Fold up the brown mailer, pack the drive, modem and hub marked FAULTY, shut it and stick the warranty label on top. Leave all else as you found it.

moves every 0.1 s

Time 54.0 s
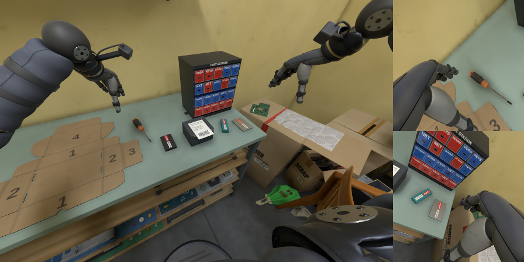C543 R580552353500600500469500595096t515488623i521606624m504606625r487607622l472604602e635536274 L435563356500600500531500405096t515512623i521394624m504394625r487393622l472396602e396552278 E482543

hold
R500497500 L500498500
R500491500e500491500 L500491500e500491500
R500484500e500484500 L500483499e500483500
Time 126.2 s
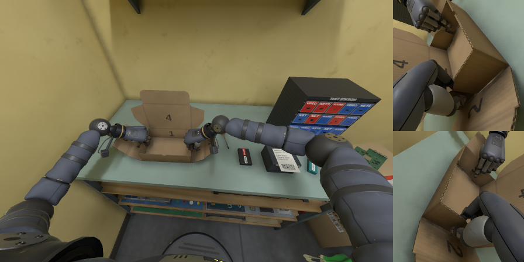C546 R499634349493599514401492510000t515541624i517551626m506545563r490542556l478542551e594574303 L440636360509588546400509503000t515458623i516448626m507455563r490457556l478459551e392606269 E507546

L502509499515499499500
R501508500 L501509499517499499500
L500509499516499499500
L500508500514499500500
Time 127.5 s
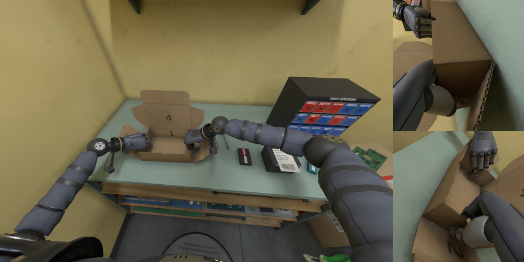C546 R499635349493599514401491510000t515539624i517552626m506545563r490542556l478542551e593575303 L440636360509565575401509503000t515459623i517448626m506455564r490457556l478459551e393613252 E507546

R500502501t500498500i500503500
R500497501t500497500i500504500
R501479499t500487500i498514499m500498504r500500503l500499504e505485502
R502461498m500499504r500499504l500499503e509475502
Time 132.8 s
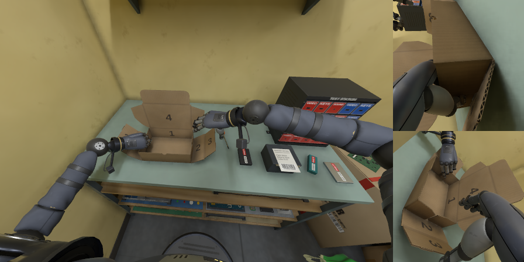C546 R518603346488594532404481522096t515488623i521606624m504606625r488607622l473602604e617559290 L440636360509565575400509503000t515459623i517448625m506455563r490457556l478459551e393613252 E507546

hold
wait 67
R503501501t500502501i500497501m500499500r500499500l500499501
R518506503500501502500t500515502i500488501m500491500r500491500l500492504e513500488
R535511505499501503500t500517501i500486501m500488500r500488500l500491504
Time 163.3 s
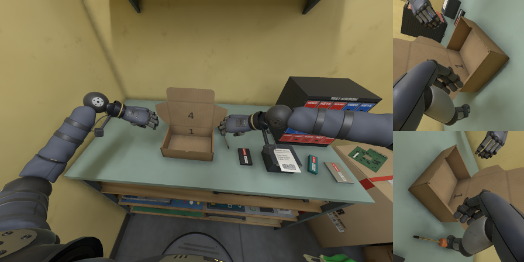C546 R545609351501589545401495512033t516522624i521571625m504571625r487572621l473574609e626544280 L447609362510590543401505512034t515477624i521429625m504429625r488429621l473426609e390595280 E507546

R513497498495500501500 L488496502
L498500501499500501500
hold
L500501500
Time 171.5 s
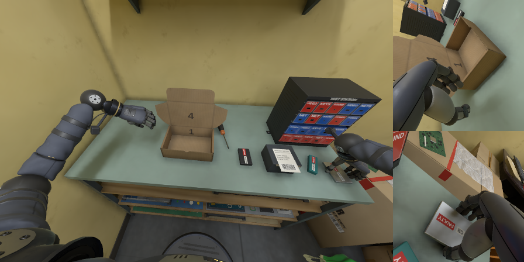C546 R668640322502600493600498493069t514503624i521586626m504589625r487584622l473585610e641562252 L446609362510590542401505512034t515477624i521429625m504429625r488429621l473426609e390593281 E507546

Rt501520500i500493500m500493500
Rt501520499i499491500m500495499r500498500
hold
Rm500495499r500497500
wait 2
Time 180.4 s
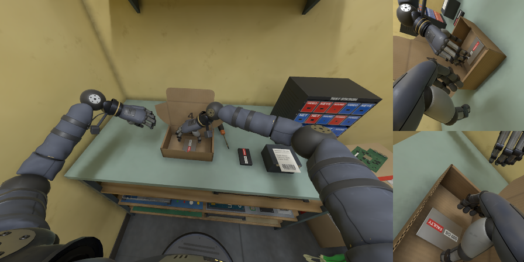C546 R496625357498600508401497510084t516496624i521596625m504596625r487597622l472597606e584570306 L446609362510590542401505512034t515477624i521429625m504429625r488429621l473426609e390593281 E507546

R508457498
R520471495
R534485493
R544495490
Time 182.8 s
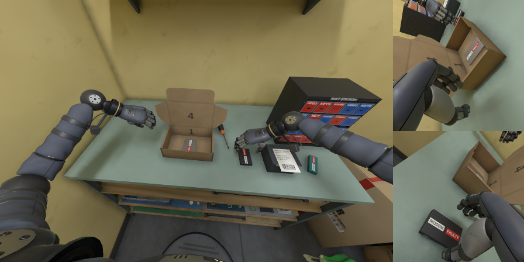C546 R566632342498600507400497508079t515500624i521594625m504594625r487595622l472595607e631568273 L446609362510590542401505512034t515477624i521429625m504429625r488429621l473426609e390593281 E507546

R500532500
R500518499
R500510500
R500506500
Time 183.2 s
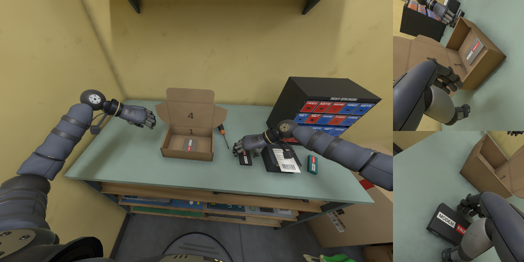C546 R566640342498600507400497508079t515500624i521594625m504594625r487595622l472595607e629573274 L446609362510590542401505512034t515477624i521429625m504429625r488429621l473426609e390593281 E507546

R500503500
hold
hold
Rt500506500i500495500m500496500r500496500l500497501
Rt500514500i500487500m500488500r500489500l500489502
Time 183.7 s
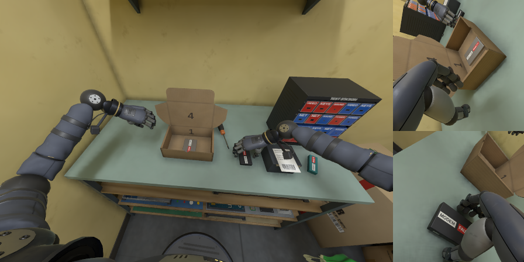C546 R566640342498600507400497508073t515503624i521591625m504592625r487593622l472593608e629573273 L446609362510590542401505512034t515477624i521429625m504429625r488429621l473426609e390593281 E507546

Rt500514500i500487500m500488500r500489500l500490502
Rt500512500i500488500m500488500r500488500l500493501
Rt500502500i500499500m500499500l500495500
Rt501507500i500497500m500501500
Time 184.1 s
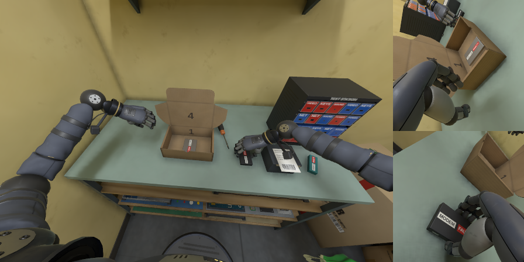C546 R566640342498600507400497508054t515512624i521581625m504582625r487580622l473581609e629573273 L446609362510590542401505512034t515477624i521429625m504429625r488429621l473426609e390593281 E507546

Rt501515498i500494499m500500499r500499500
Rt501517498i500492499m500497499r500498499
Rt500518497i500489499m500495499l500498500
Rl500497500
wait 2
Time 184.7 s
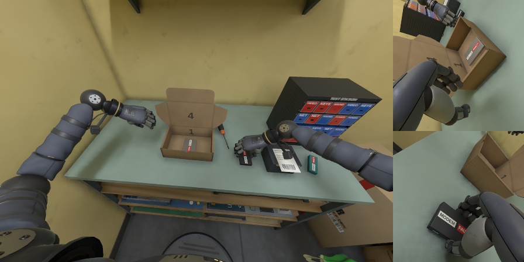C546 R566640342498600507400497508051t515515624i521581625m504581625r487581621l472578609e629573273 L446609362510590542401505512034t515477624i521429625m504429625r488429621l473426609e390593281 E507546

R500494500
R500486500
R499470500
R497456500
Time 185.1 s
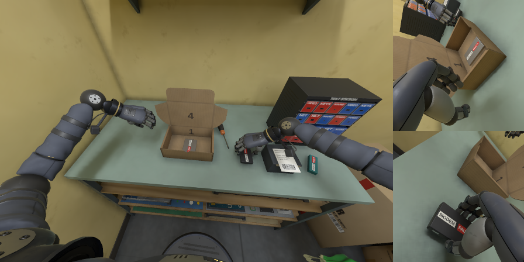C546 R566634342498600507400497508051t515515624i521581625m504581625r487581621l472578609e630571273 L446609362510590542401505512034t515477624i521429625m504429625r488429621l473426609e390593281 E507546

R494449501e503479502
R489453502e500478506
R474469505
R460485509
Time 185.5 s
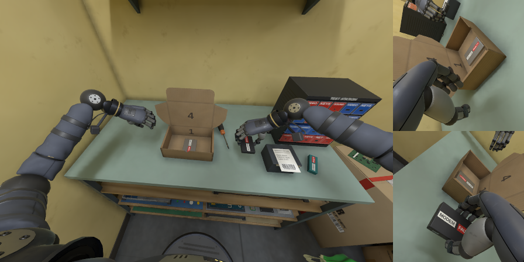C546 R560615344498600508400497508051t515515624i521581625m504581625r487581621l472578609e629563276 L446609362510590542401505512034t515477624i521429625m504429625r488429621l473426609e390593281 E507546

R452495511
R450497511500501500500
R450499510e473498528
R451499510e471496528 Le501502499
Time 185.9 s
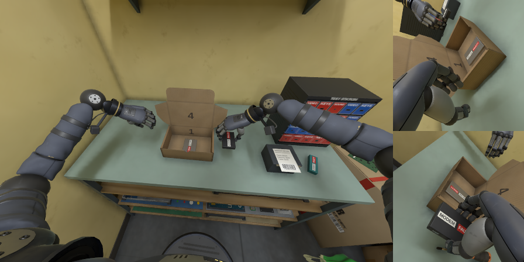C546 R539614348498600507400497509051t515515624i521581625m504581625r487581621l472578609e619563288 L446609362510590542401505512034t515477624i521429625m504429625r488429621l473426609e390593281 E507546

R451499511e468498527
R451500511e467498525
R451499511
R451499510500501500500t499517498r501498500
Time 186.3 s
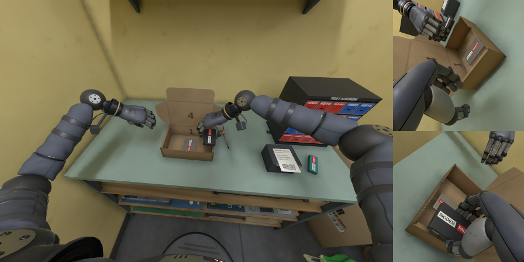C546 R518614352498600507400497509051t515515624i521581625m504581625r487581621l472578609e604562299 L446609362510590541401505512034t515477624i521429625m504429625r488429621l473426609e390593281 E507546

R450498510
R453502510
R464513507e467505512
R477526505e477512506
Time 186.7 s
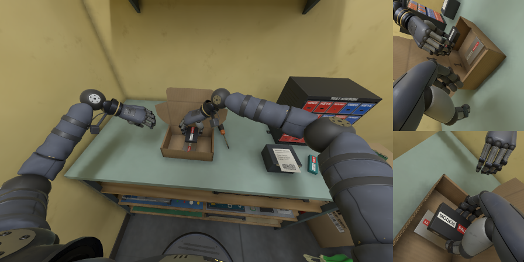C546 R500614356498600507400497510051t514515624i521580625m504581625r488581621l472578609e587563307 L446609362510590542401505512034t515477624i521429625m504429625r488429621l473426609e390593281 E507546

R490539503e488520500
R498545500e494524497
R501536499e497519497
R501523500
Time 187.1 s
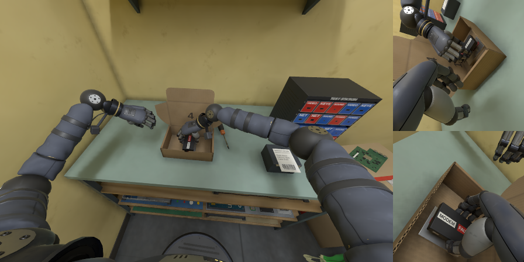C546 R496632357498600507401497510051t514515624i521580625m504581625r488581621l472578609e583572306 L445609362510590542401505512034t515477624i521429625m504429625r488429621l473426609e390593281 E507546

R500513500
R500509499
hold
hold
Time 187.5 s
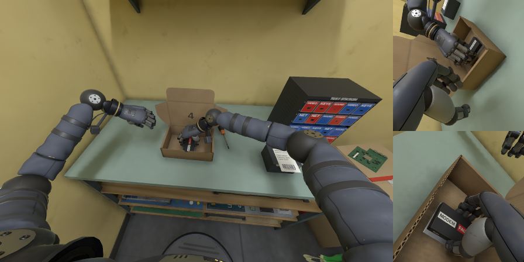C546 R496637357498600507401497510051t514515624i521580625m504581625r488581622l472578609e582574306 L446609362510590542401505512034t515477624i521429625m504429625r488429621l473426609e390593281 E507546

hold
R500500500t501513498i500492499m500497500r500498500
Rt500504500i500497500m500499500r500499500
Rt500499500i500501500m500501500r500501500l500501500
Rt500498500i500502500m500502500r500502500l500503500
Rt500497500i500503500m500504500r500504500l500504500
Rt500496500i500504500m500504500r500505500l500505500
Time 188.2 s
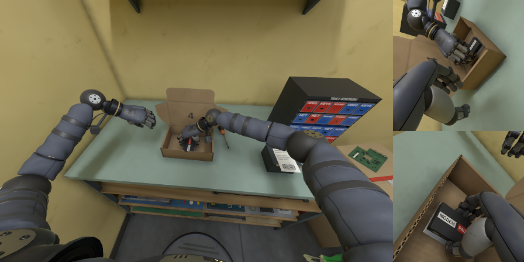C546 R496637357498600507401497510055t514512624i521583625m504583625r488583622l472580609e582574306 L446609362510590542401505512034t515477624i521429625m504429625r488429621l473426609e390593281 E507546

Rt500492500i500507500m500506500r500506500l501509500
Ri500505500m500504500
Rt501496500
Rl500502499
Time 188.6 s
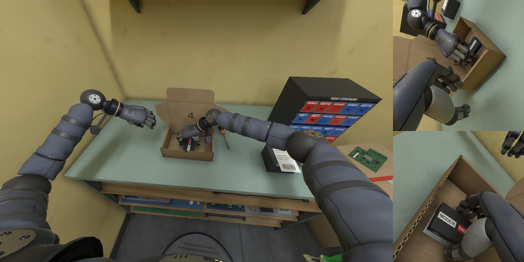C546 R496637357498600507401497510069t514505625i521589625m504589625r488589622l473590609e582574306 L446609362510590542401505512034t515477624i521429625m504429625r488429621l473426609e390593281 E507546

hold
hold
R500497500
R500478500
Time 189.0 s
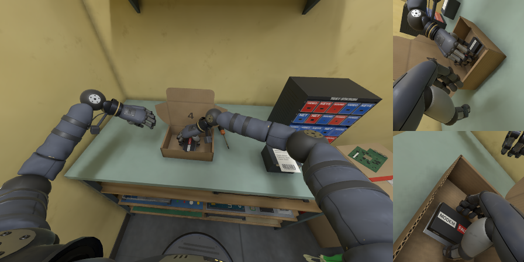C546 R496636357498600507401497510070t515504625i521589625m504589625r488590622l473591608e582574306 L446609362510590542401505512034t515477624i521429625m504429625r488429621l473426609e390593281 E507546

R500457500
R502447500e510470502
R507452498500501500500e513471500
R524471495500503500500e524482495
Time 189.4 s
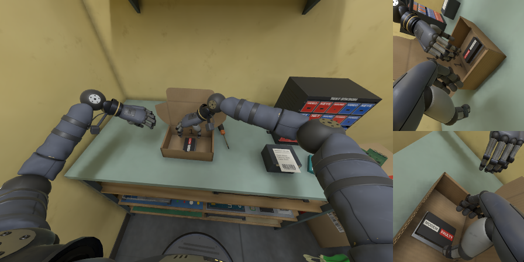C546 R497617357498600508401497510070t515504625i521589625m504589625r488590622l473591608e586563307 L446609362510590542401505512034t515477624i521429625m504429625r488429621l473426609e390594281 E507546

R542490492500504500500e539495486
R553500491500504500500e547499479
R555501490500504501500e546499476
R554501490499505500500e543498474
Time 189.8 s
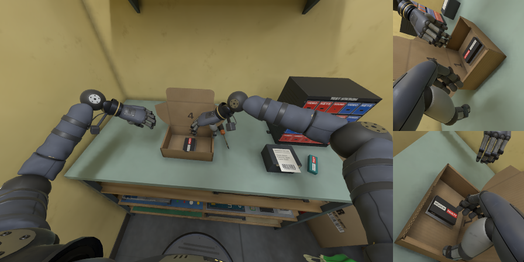C546 R517614353498600508401496516070t515504625i521589625m504589625r488590622l473591608e604561299 L445609362510590542401505512034t515477624i521429625m504429625r488429621l473426609e390594281 E507546

R552501490499505500500e539499473
R551501490500504500500
R552501490500504500500
R553501490499505500500
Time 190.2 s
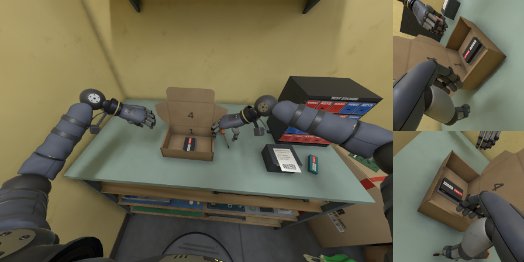C546 R540614349498600508403496523070t515504625i521589625m504589625r488590622l473591608e621561286 L446608362510590542401505512034t515477624i521429625m504429625r488429621l473426609e390593281 E507546

R553501491499505500500e527498469
R553500491500504500500e525496468
R553501490500504500500
R552501490500505500500
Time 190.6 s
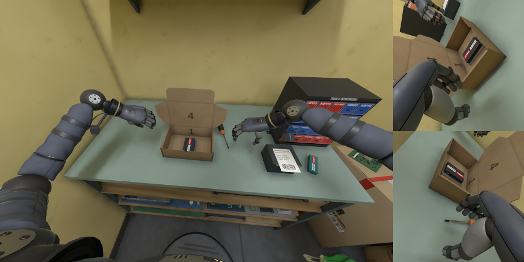C546 R563615345498600508405496530070t515504625i521589625m504589625r488590622l473591608e632561272 L446609362510590542401505512034t515477624i521429625m504429625r488429621l473426609e390593281 E507546

R552500490500505499500
R553500490499504499500
R553501491499504500500
R552501491500505500500e511494473
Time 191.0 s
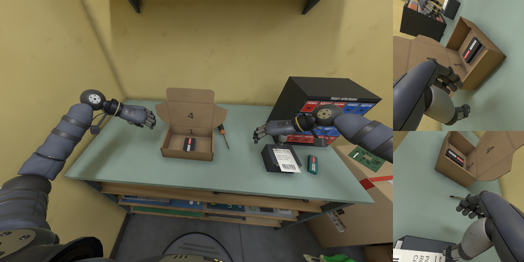C546 R583615342499600508407496535070t515504625i521589625m504589625r488590622l473591608e639562259 L446609362510590542401505512034t515477624i521429625m504429625r488429621l473426609e390594281 E507546

R552501490500505500500
R553500490500505500500
R553501490500505500500
R552501491500504500500
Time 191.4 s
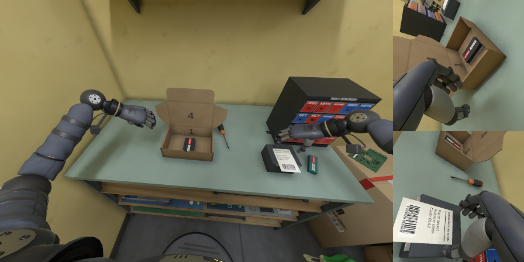C546 R609616337499600509410495543070t515504625i521589625m504589625r488590622l473591608e642560248 L446609362510590542401505512034t515477624i521429625m504429625r488429621l473426609e390594281 E507546

R552500491500504500500
R552500491500505500500
R553500490500505499500
R552501490499505499500
